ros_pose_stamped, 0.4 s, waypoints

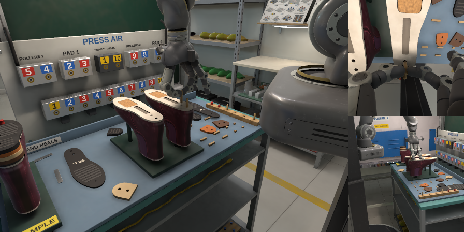R 447 -68 227, -2 -6 -100, -34 -94 6, 1, tips 0 -13 157, 30 94 176, 0 11 159, -30 95 176. Base. Camera 108 547 479, 47 -78 -42, -86 -51 -2
pose: {position: {x: 0.4466, y: -0.0682, z: 0.2272}, orientation: {x: 0.985, y: -0.171, z: -0.007, w: 0.031}}
gripper: {position: 0.0014}
thumb: {thumb_x: 0.0000, thumb_y: -0.0135, thumb_z: 0.1568}
index: {index_x: 0.0303, index_y: 0.0945, index_z: 0.1764}
middle: {middle_x: 0.0000, middle_y: 0.0112, middle_z: 0.1586}
ring: {ring_x: -0.0303, ring_y: 0.0946, ring_z: 0.1762}
base: {forward: 0.0000, left: 0.0000, turn_left: 0.000}

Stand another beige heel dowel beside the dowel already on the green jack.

pose: {position: {x: 0.4469, y: -0.0669, z: 0.2197}, orientation: {x: 0.985, y: -0.170, z: -0.005, w: 0.029}}
gripper: {position: 0.0000}
thumb: {thumb_x: 0.0000, thumb_y: 0.0008, thumb_z: 0.1475}
index: {index_x: 0.0303, index_y: 0.0945, index_z: 0.1763}
middle: {middle_x: 0.0000, middle_y: -0.0121, middle_z: 0.1424}
ring: {ring_x: -0.0303, ring_y: 0.0950, ring_z: 0.1767}
base: {forward: -0.0004, left: 0.0000, turn_left: 0.000}
